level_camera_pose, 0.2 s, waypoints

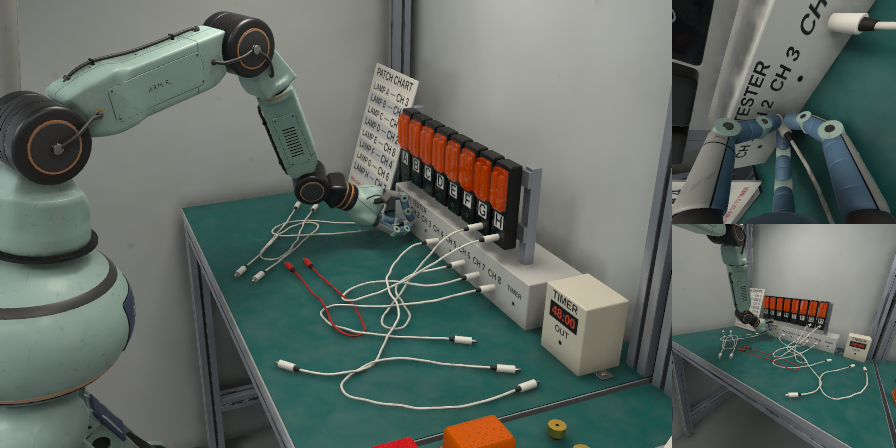R 144 646 1492, 82 50 27, -48 87 -15, 7, tips 0 -12 143, 9 4 145, -11 6 146. Base. Camera 681, -1 40 92, 100 2 0
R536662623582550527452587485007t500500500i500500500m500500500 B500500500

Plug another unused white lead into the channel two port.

R536662623582550527452586485011t500497500i503501500m497501500
